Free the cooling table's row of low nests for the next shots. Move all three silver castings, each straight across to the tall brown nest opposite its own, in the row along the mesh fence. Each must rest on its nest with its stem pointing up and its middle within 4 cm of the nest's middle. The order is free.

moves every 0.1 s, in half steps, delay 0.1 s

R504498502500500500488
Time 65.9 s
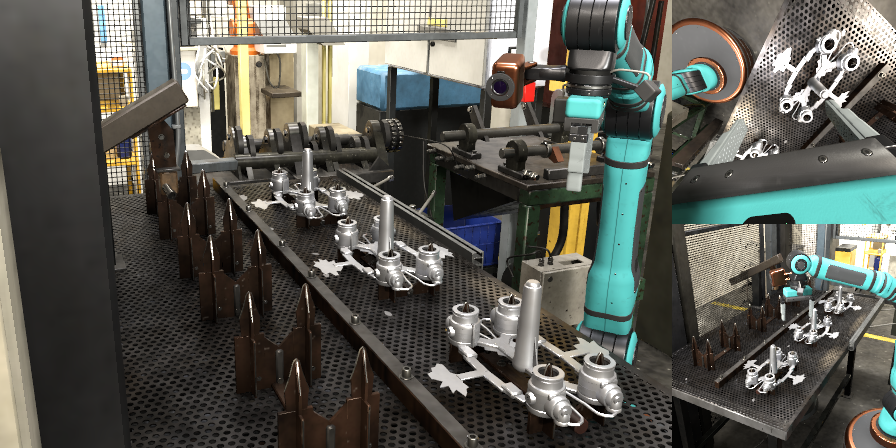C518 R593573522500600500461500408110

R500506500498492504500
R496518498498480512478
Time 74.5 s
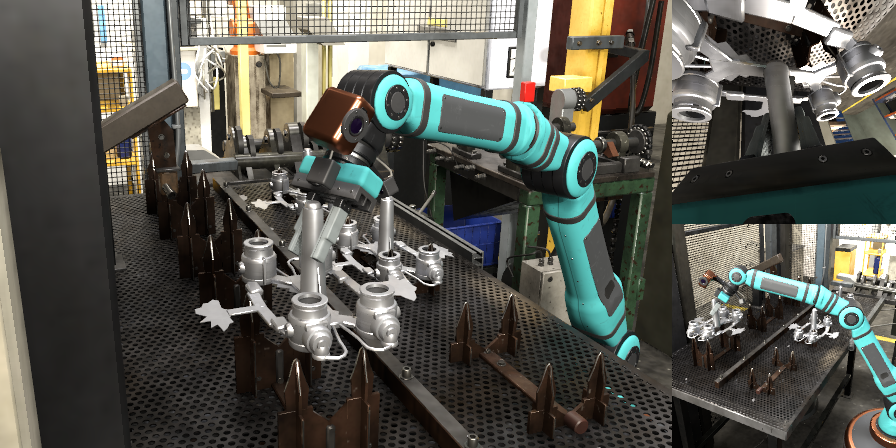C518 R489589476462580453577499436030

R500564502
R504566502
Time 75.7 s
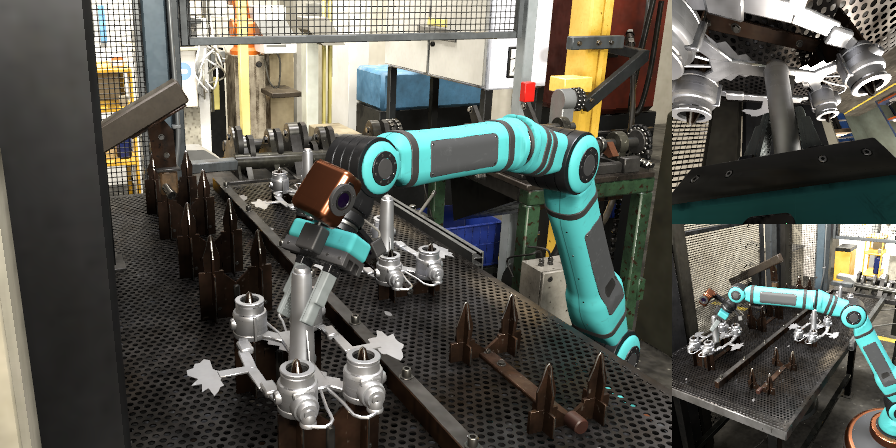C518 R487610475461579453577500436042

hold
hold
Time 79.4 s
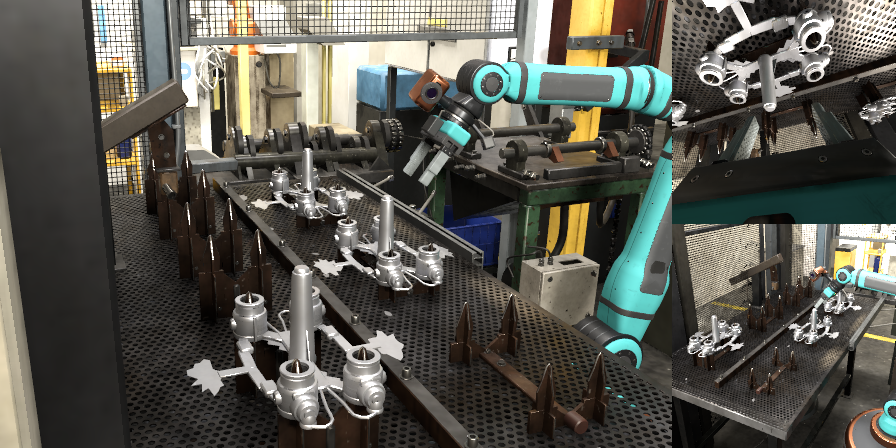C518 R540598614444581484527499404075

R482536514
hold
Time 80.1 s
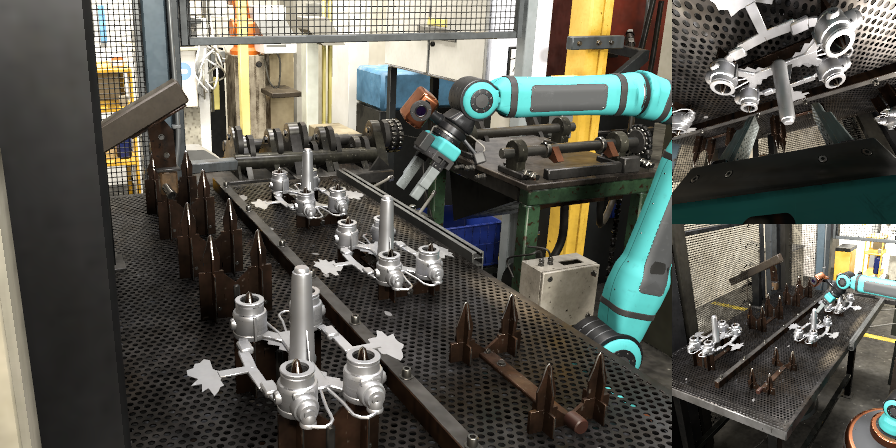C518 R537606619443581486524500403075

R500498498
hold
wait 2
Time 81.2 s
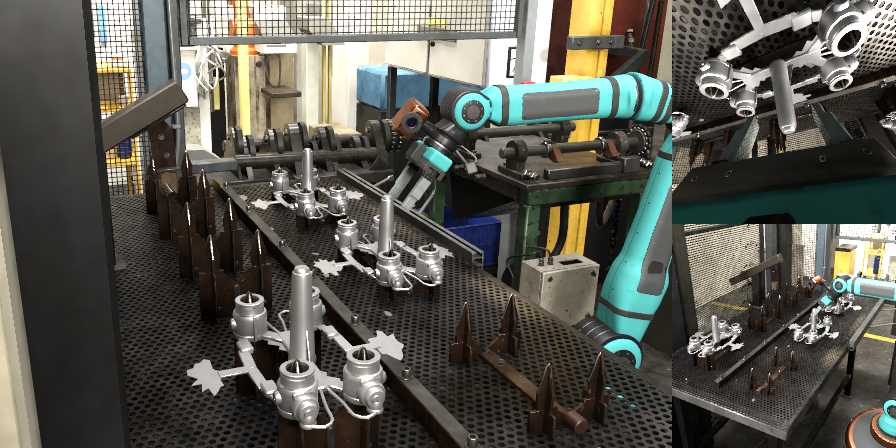C518 R532613617444581486524500403075

R462558490
R472544492
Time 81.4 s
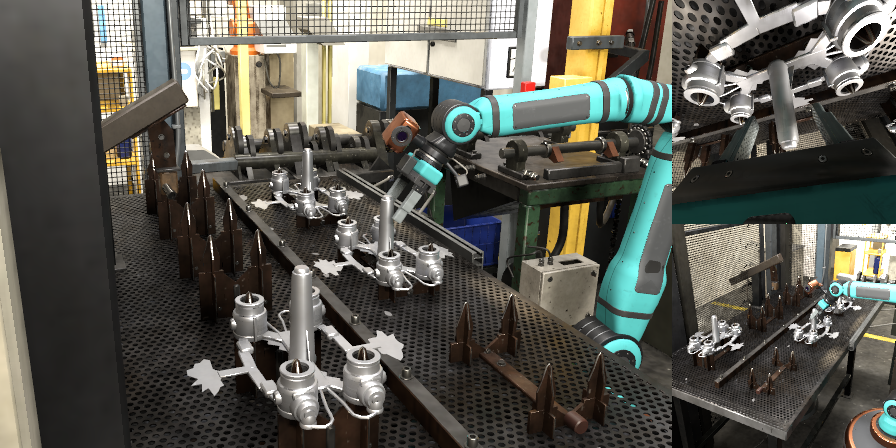C518 R527619616444581486524500403075

R484526494
hold
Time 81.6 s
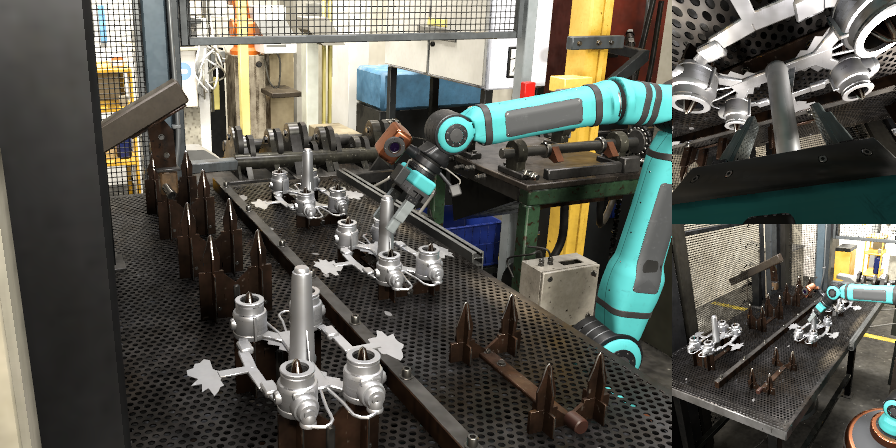C518 R524624616444581486524500403075

hold
R502500500500500500460
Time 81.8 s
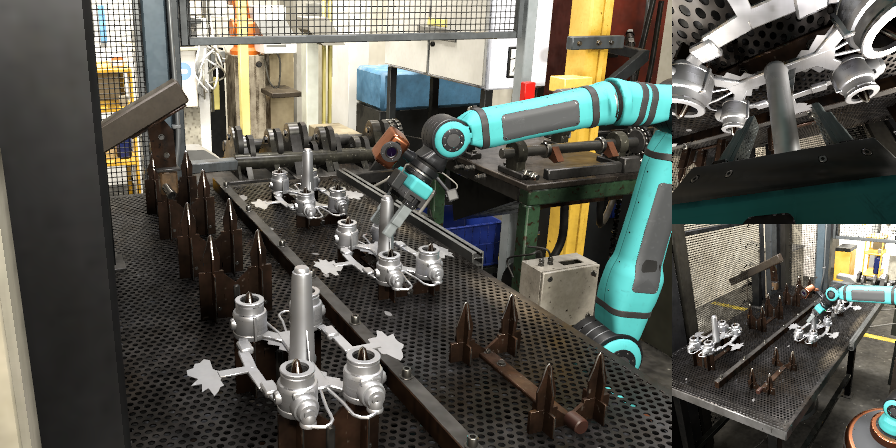C518 R523625615444581486524500403075

R502498502500500500460
R500498502500500500460
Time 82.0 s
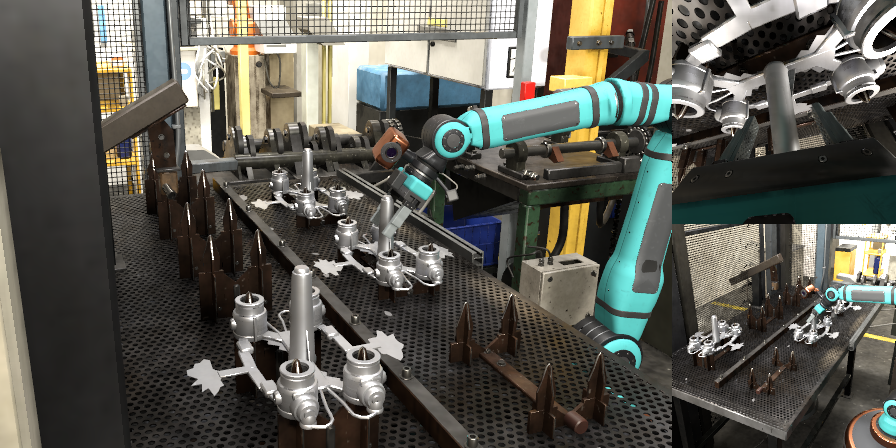C518 R523625615443581486524500403069

R502498500500500500460
R502498500500500500470
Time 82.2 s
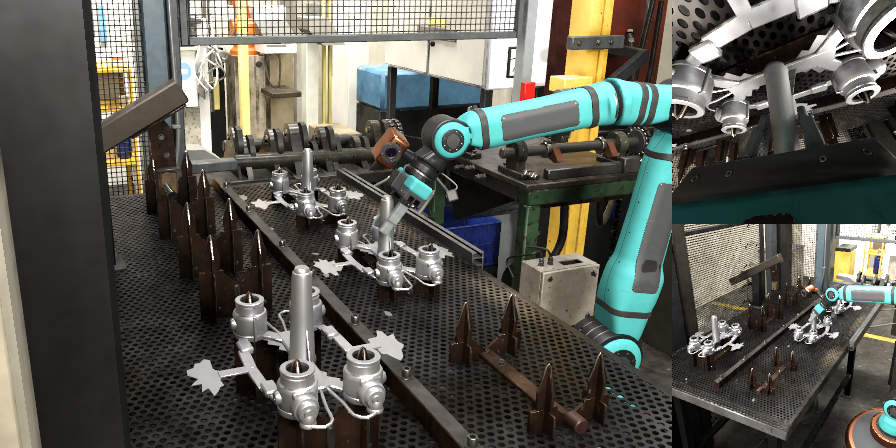C518 R523625615444581486524500403030

hold
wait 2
R502474500
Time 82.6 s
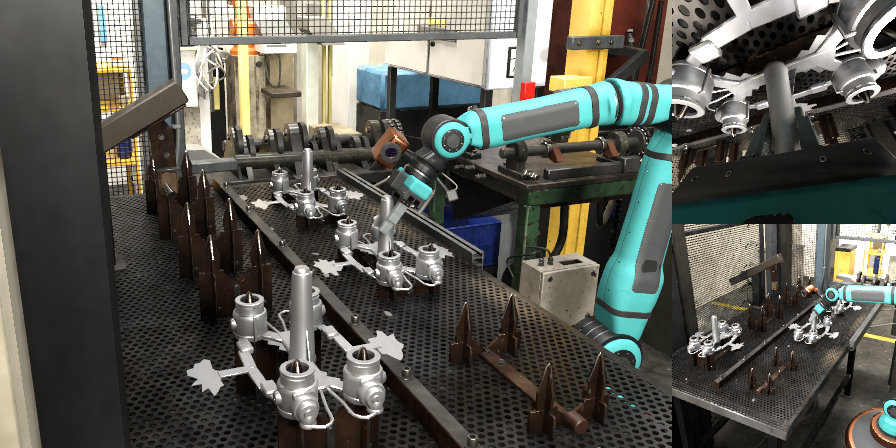C518 R523625615444581486524500403030

R502446500
R502408500
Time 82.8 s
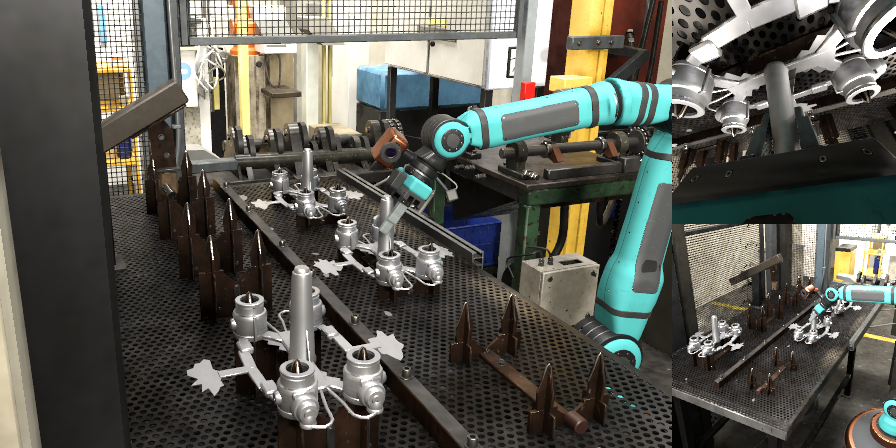C518 R523625615444582486524500403030

R504384500
R504382500
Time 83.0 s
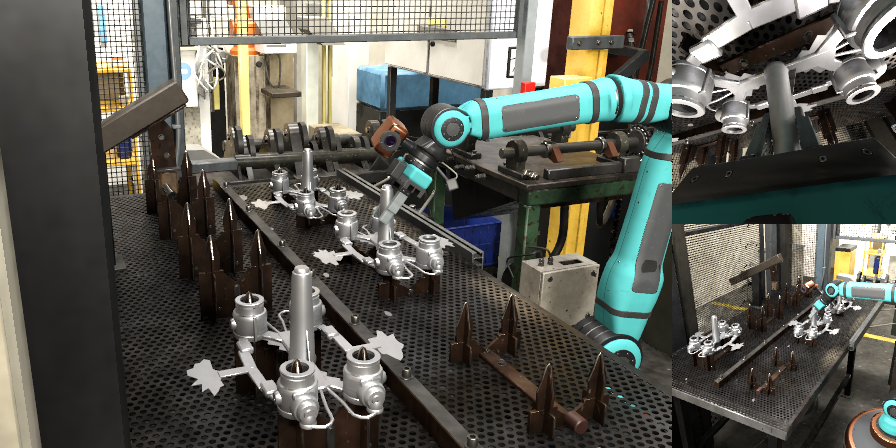C518 R523617615444582486524500403030

R504402500
R502436502
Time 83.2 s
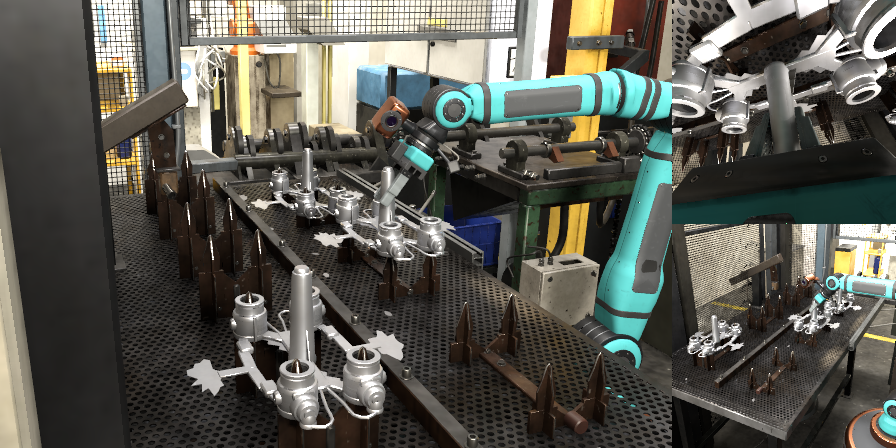C518 R523608615444582486524500403030

R502466502
hold
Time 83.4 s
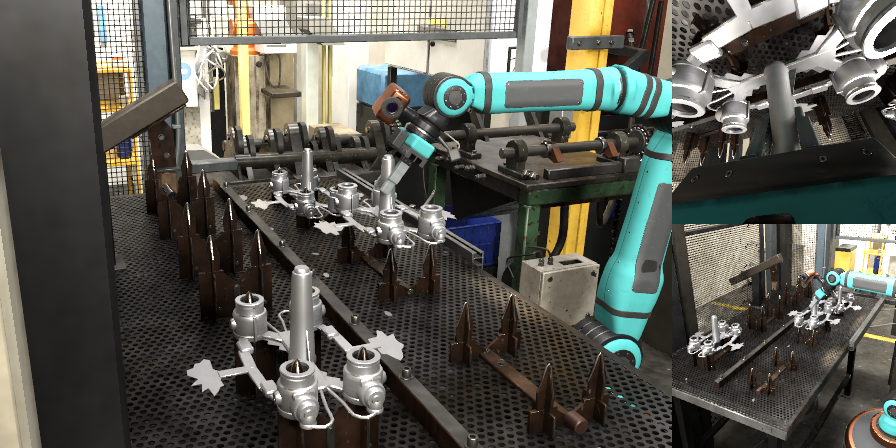C518 R523603615444582486524500403030

hold
R504492500
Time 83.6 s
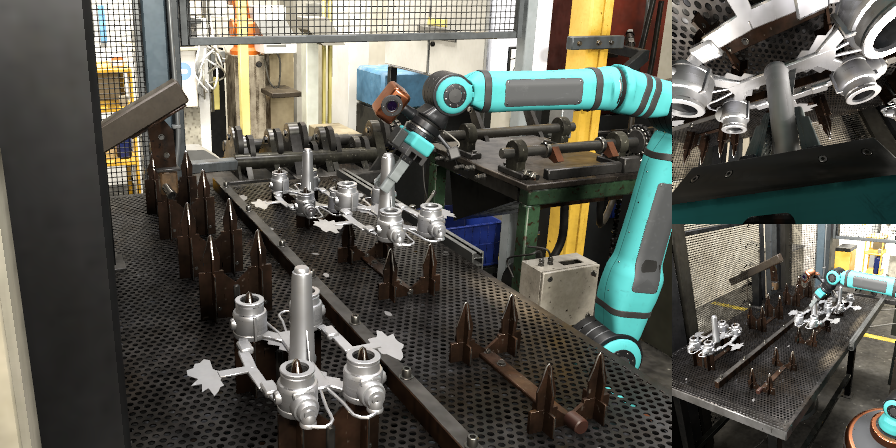C518 R523603615444582486524500403030

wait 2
R492480496
R476464492
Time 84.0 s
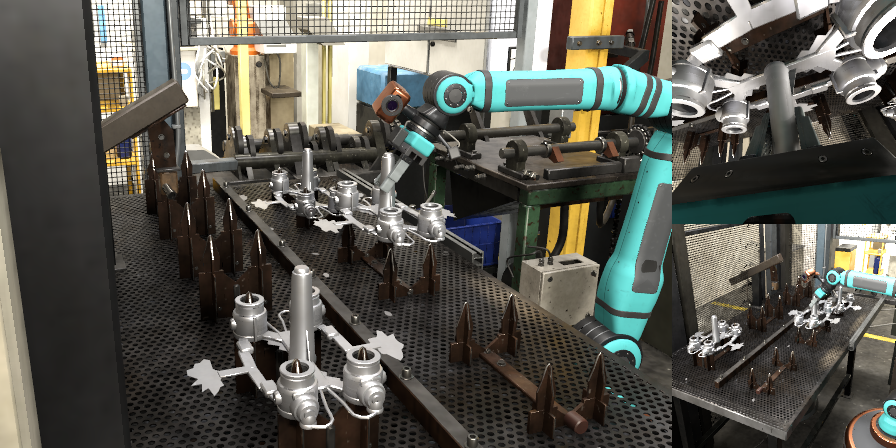C518 R523603615444581486524500403030

R452446484
R434434479
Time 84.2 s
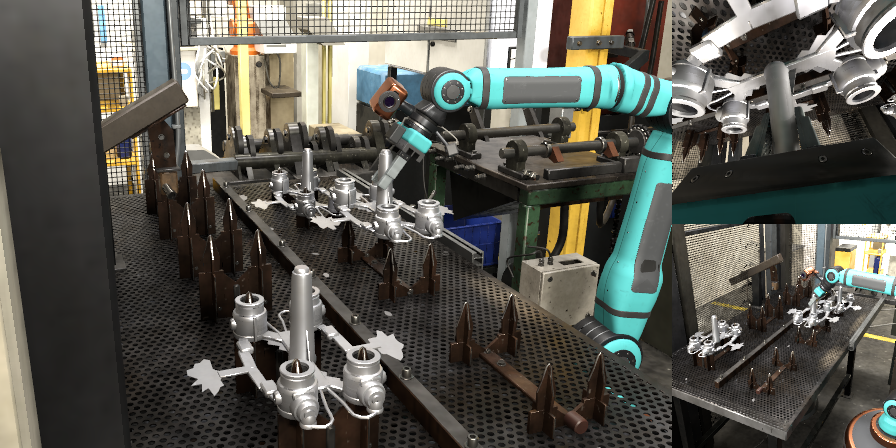C518 R521600614444582486524500403030

R414428473
R400430469
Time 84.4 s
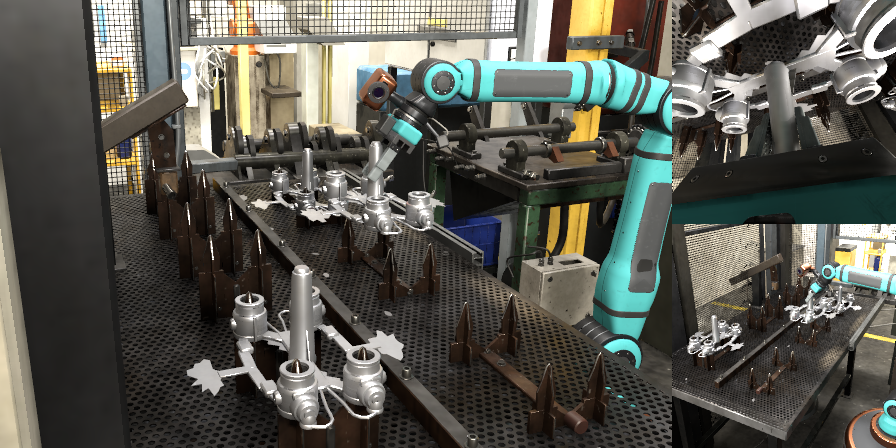C518 R515595613444582486524500403030

R386440465
R380452463
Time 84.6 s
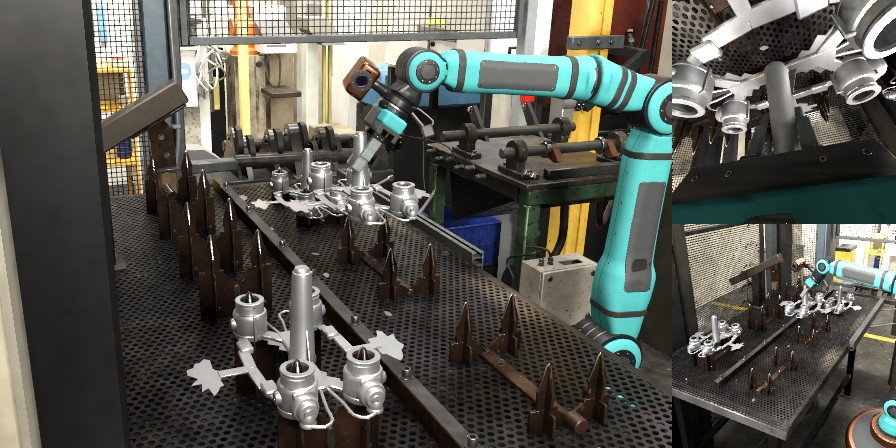C518 R506590610444582486524500403030

R374466461
R374476461
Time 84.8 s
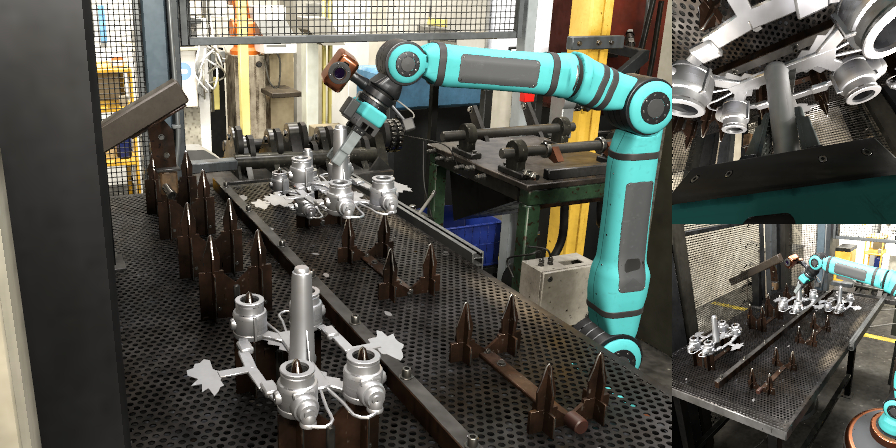C518 R496587607444582486524500403030

R372484461
R372490461
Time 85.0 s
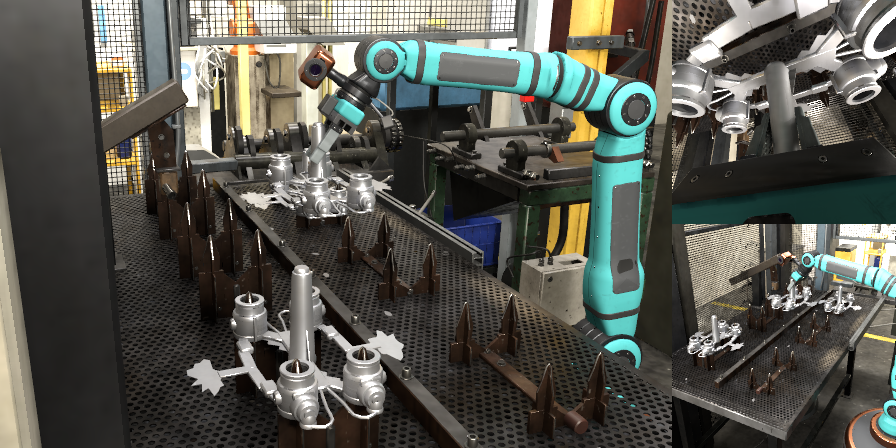C518 R485585603444582486524500403030

R372492461
R372494461
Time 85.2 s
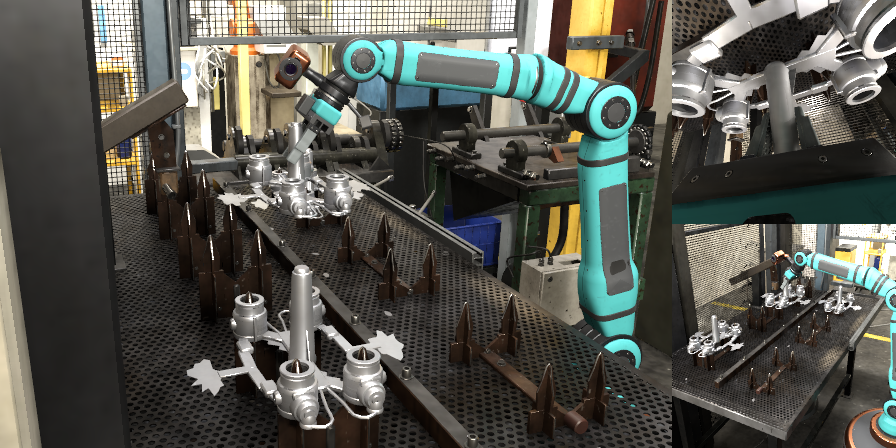C518 R474585600444582486524500403030

R372494461
R374498461
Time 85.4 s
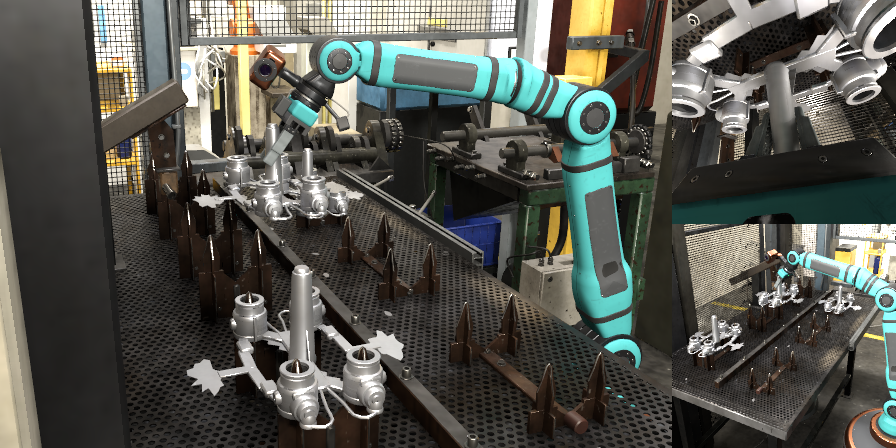C518 R463585597444582486524500403030

R384510463
R400524469
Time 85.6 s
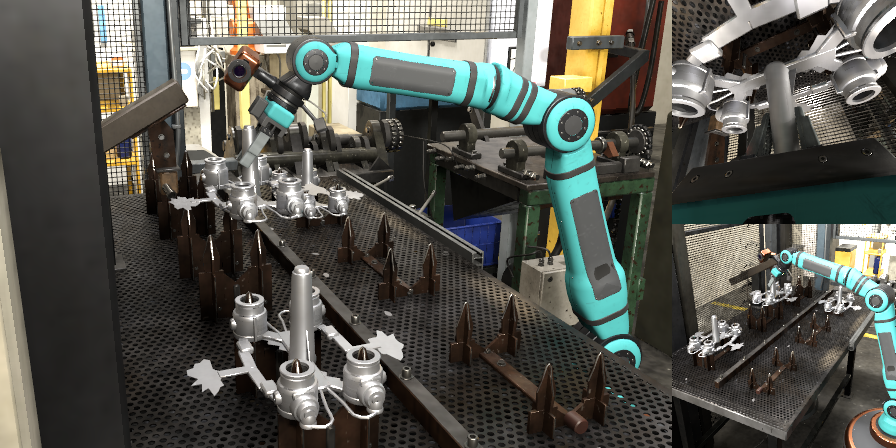C518 R453585593444582486524500403030

R432540479
R464552488
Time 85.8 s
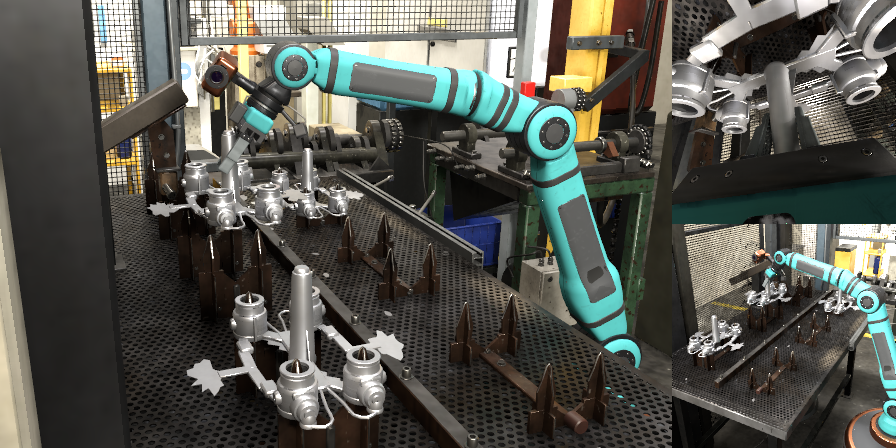C518 R444588591444582486524500403030

R490560496
R502564500
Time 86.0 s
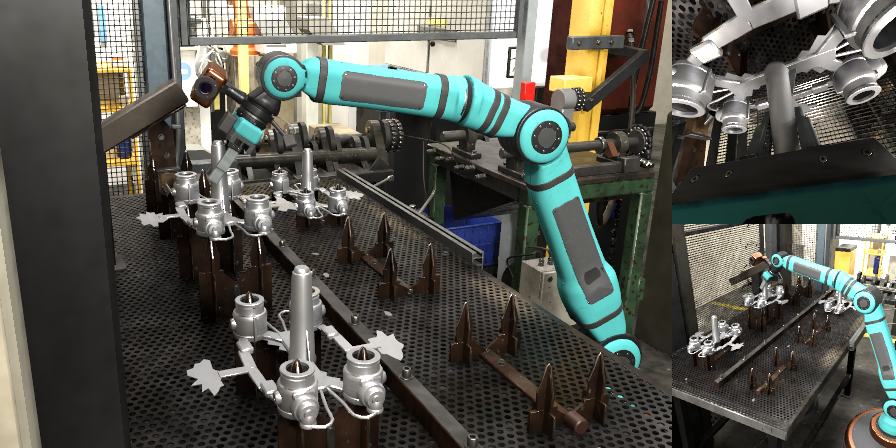C518 R441593590444581486524500403030

R504566502
R504566502
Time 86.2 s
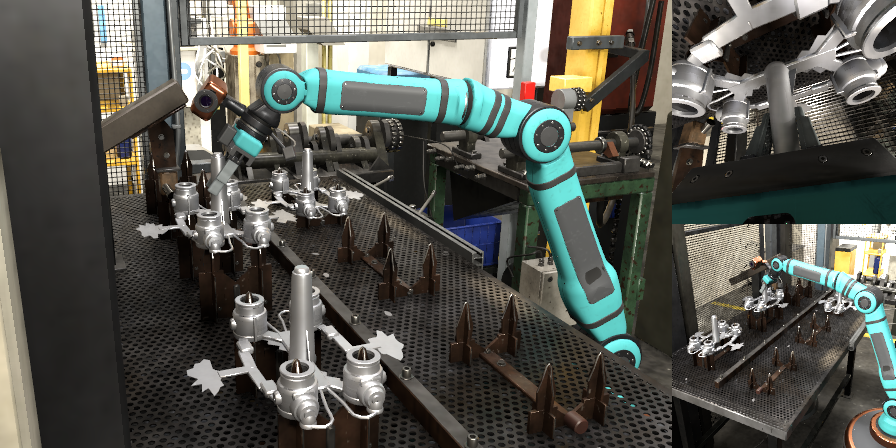C518 R441599590443581486524500403030

R504558502
R506546502
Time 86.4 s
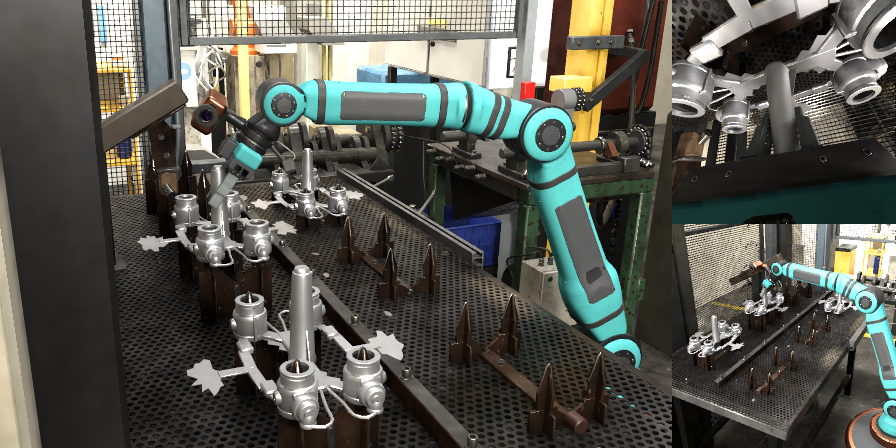C518 R440605590443581486524500403030

R506528502
hold
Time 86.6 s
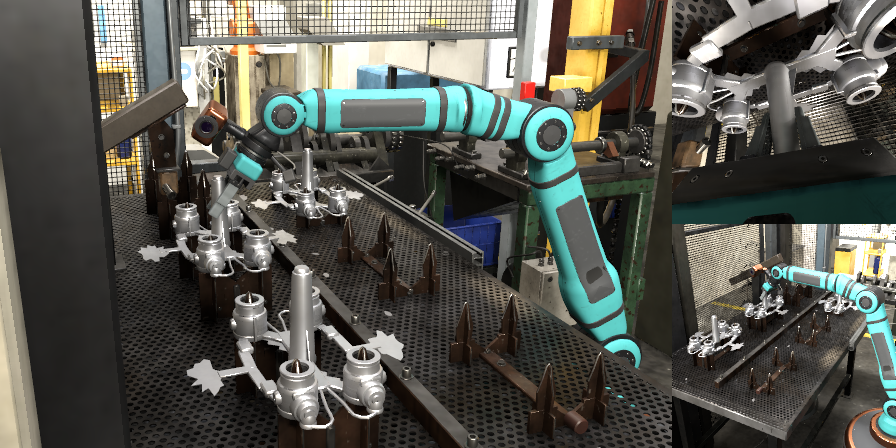C518 R440610590443581486524500403030

hold
hold
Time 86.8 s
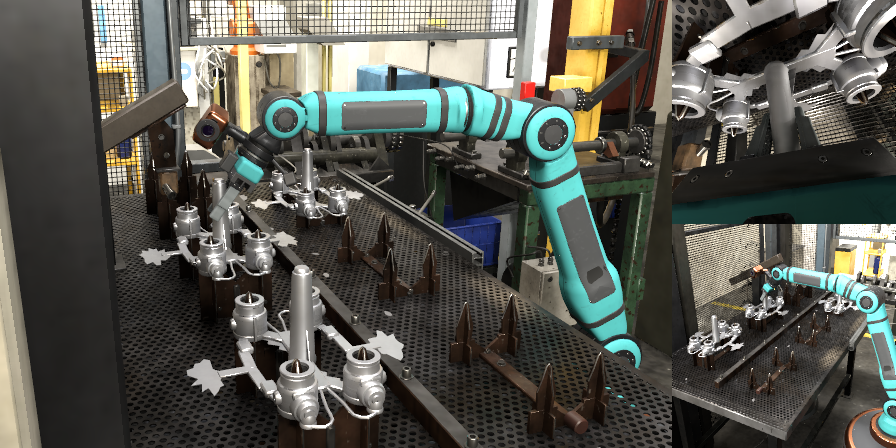C518 R441610590443581486524500403030

R502502500498502500540
R502502500498502500540
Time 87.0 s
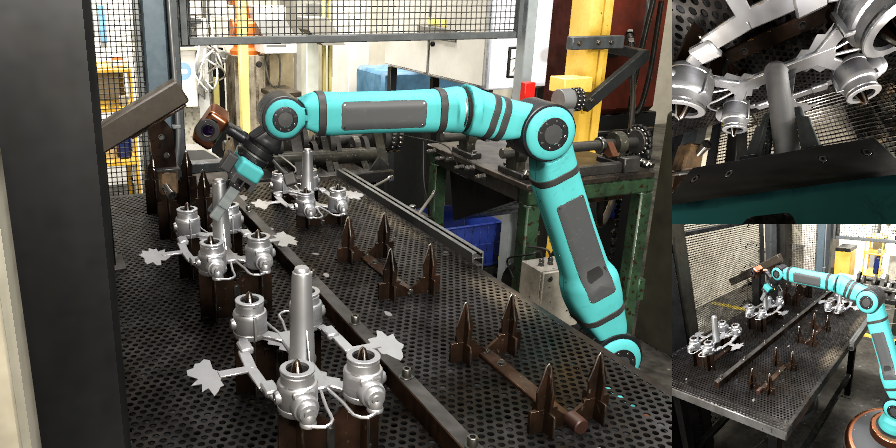C518 R441610590443581486524500403030

R502502500498500500539
R502498502500500500500
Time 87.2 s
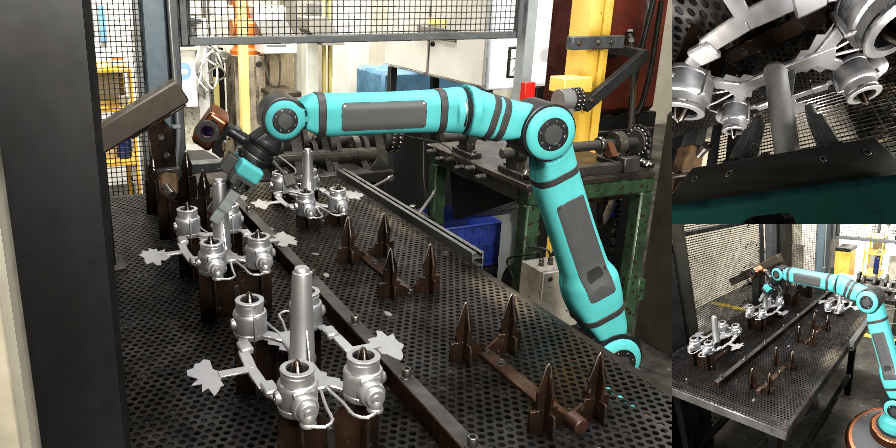C518 R441611590443581486523500403068

hold
hold
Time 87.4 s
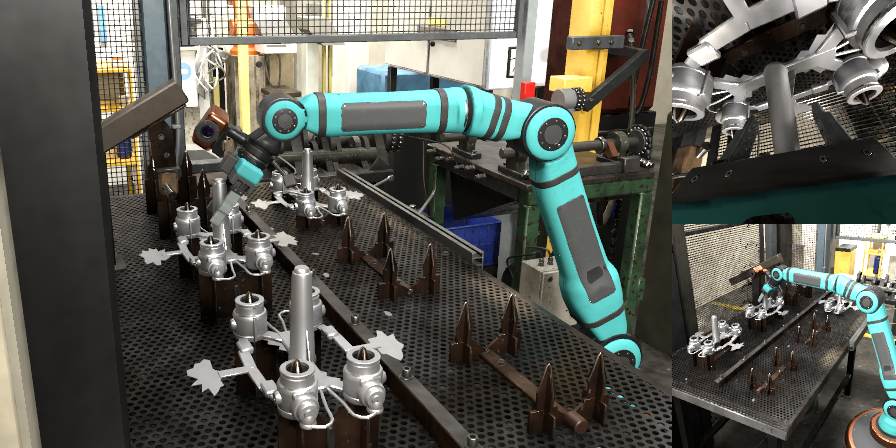C518 R441611590443581486523500403075

hold
hold
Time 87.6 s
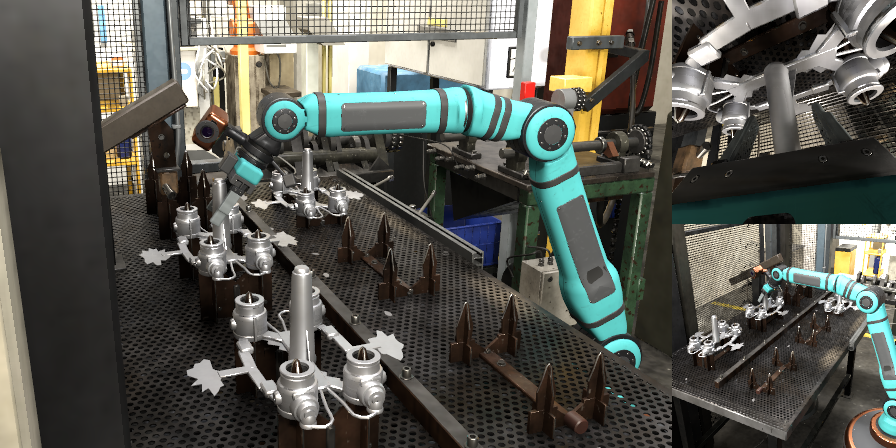C518 R441611590443581486523500403075

hold
hold
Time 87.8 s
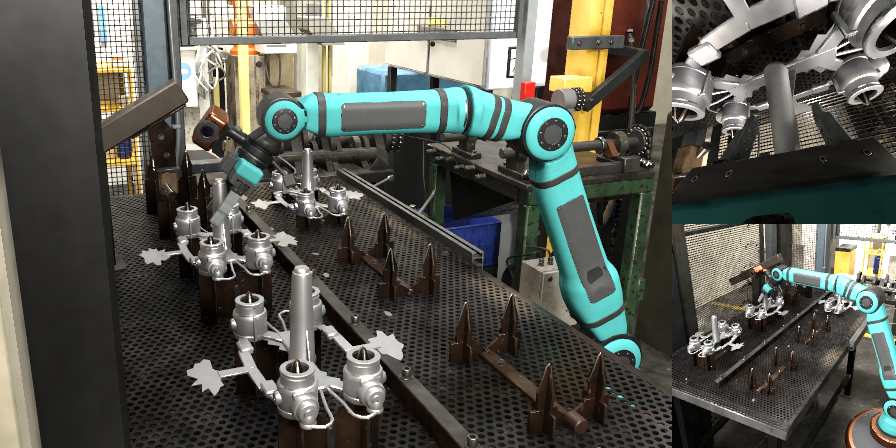C518 R441611590443581486523500403075

R504496502
hold
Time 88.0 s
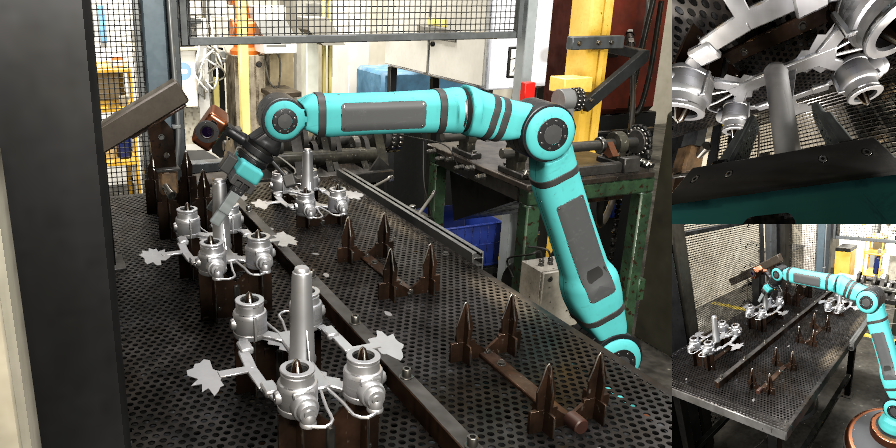C518 R441611590443581486523500403075

hold
R518476506
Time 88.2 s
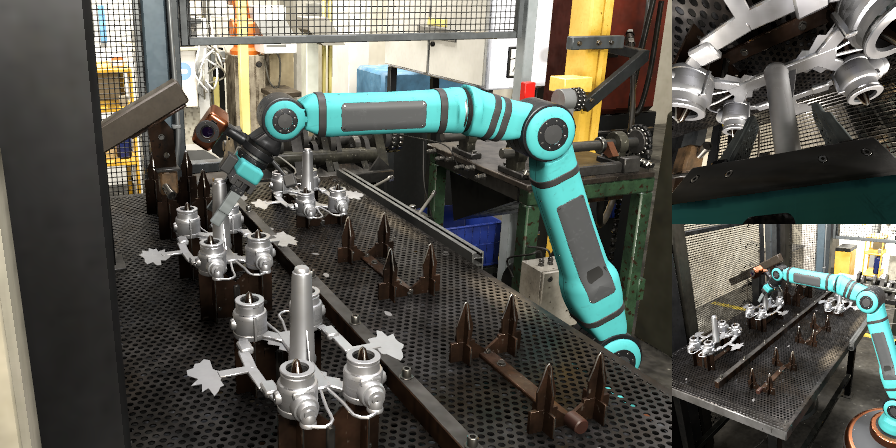C518 R441611590443581486523500403075

R534452508
R556420513
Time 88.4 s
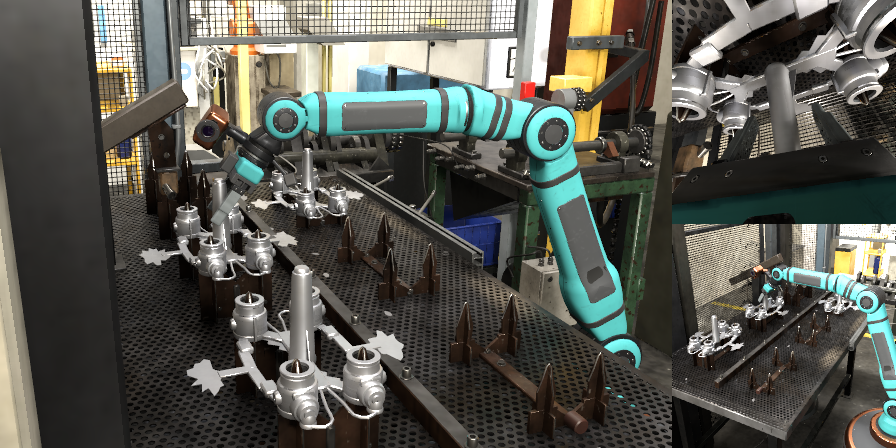C518 R441610590443581486523500403075

R570400519
R580396537500504502500
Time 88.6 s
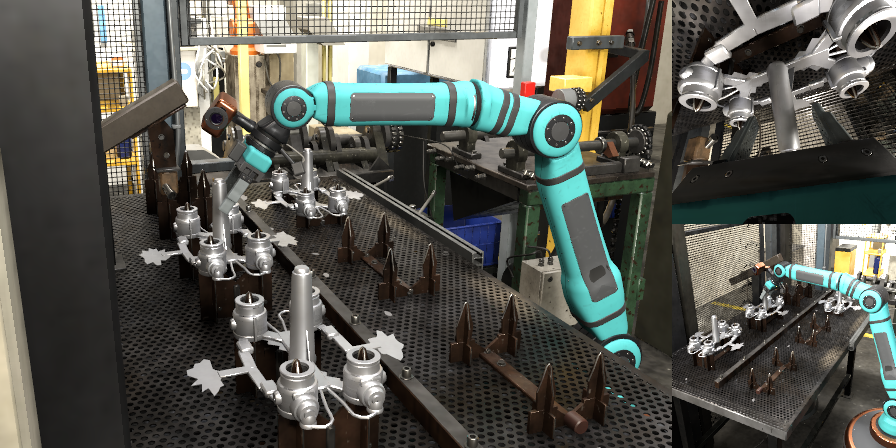C518 R446603591443581486523500403075

R585402561500508504500
R583424589500512504500
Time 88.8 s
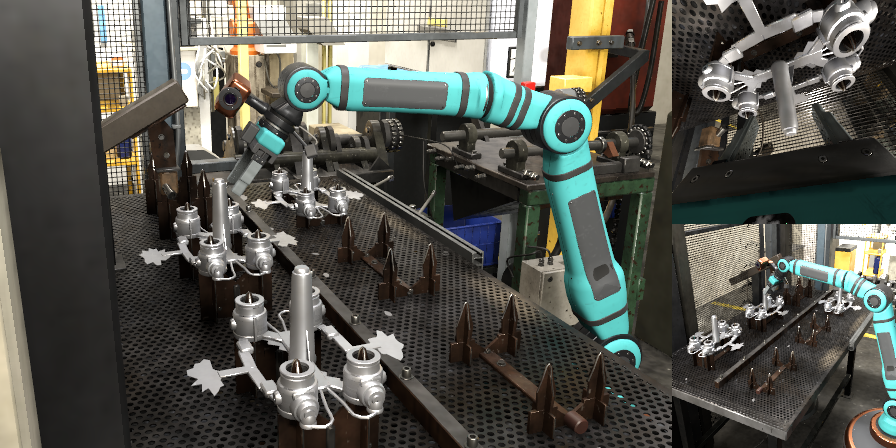C518 R452595594443581487522500403075

R579448611500514504500
R571474625500514506500
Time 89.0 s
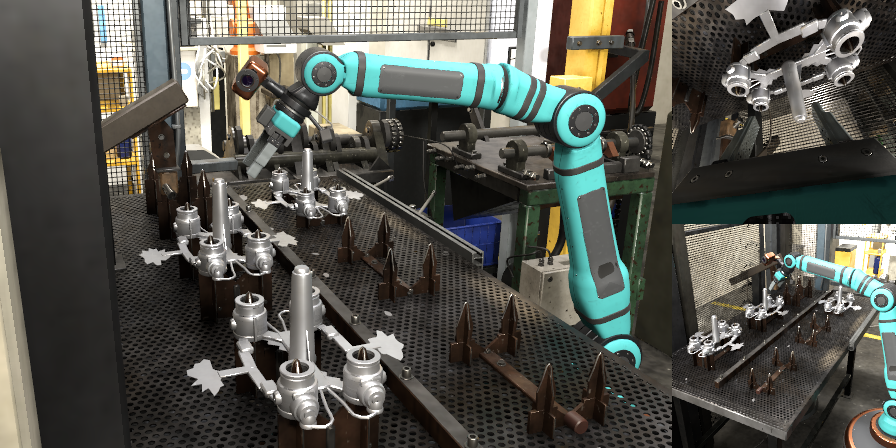C518 R459589601441580489519500402075

R565488633500514506500
R561500637500514506500
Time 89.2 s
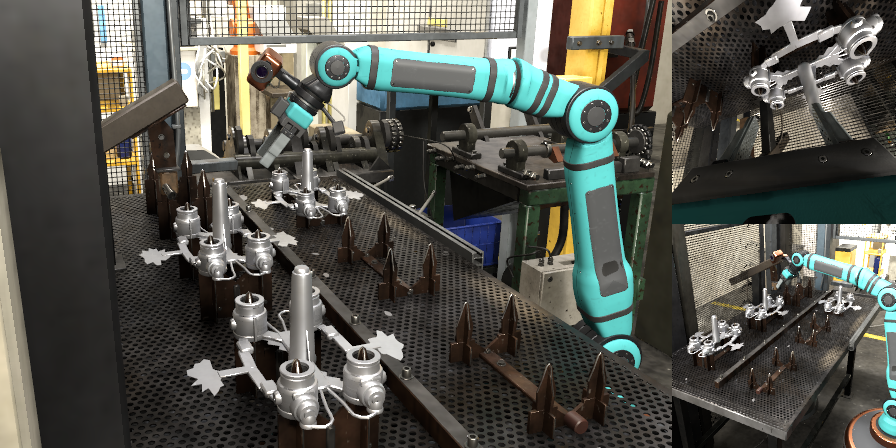C518 R465587612439579491515500401075

R557506639500514506500
R557510639500514506500
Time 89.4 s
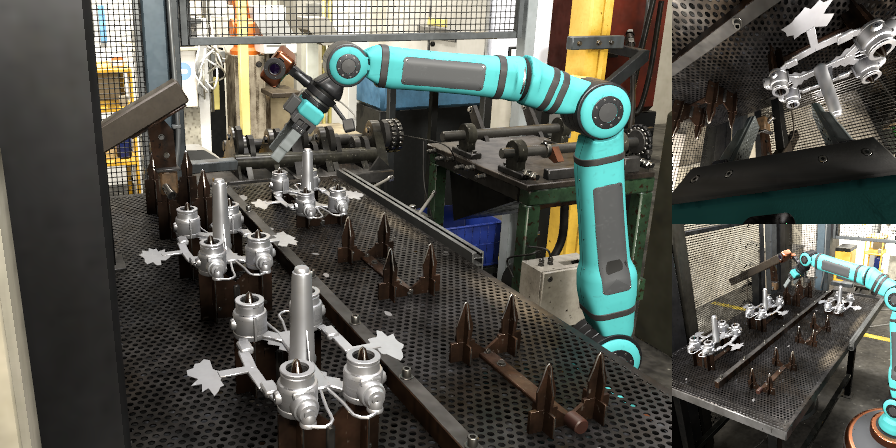C518 R469587623438578493511500401075

R555510641502512506500
R555510641502514506500
